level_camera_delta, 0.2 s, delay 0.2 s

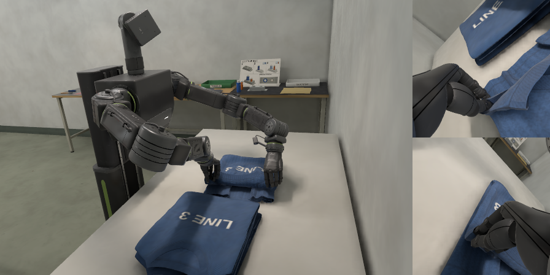R -33 531 987, 0 100 0, 33 0 94, 0, tips 13 33 106, 19 44 106, 8 45 107, -11 38 102, -23 40 92. L 188 531 916, 0 100 0, 33 0 95, 0, tips 13 -31 105, 18 -43 106, 2 -40 104, -11 -39 102, -23 -40 92. Base. Camera 583, -3 34 94, 100 8 0

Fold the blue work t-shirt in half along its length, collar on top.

R499513496500500500500t505538479i497479490m496487493r500500500l500501500 L499514497500500500500t504463479i497521490m503508495r500500500l500501500 B500500500
